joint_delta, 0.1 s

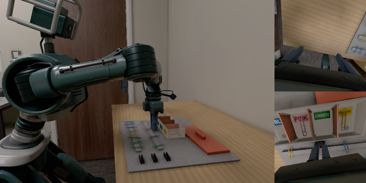R joints 102 22 -107 98 -81 76 -112, 443 -56 21, 1 -1 -100, 9 -100 1, 10. L joints 102 70 -80 125 -74 105 -123, 344 282 146, 0 0 -100, 0 -100 0, 110. Torso joints 267. Base. Camera 258 -800 305, 15 98 -16, 99 -16 -2

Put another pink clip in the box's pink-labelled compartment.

R503501502501503503499498 B500500500
